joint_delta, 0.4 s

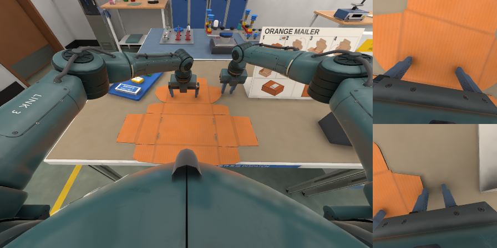R joints 89 21 -106 48 95 -69 30, 654 -211 818, 17 0 -99, -4 -100 -1, 33. L joints 89 2 -107 52 87 -65 52, 624 12 817, 28 -1 -96, -3 -100 0, 110. Torso joints 319. Base. Head 0 52. Camera 103 0 1240, 62 0 -79, 0 -100 0

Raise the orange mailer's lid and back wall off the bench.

R522494513509504474511501 L493501501497502508498501 B500500500
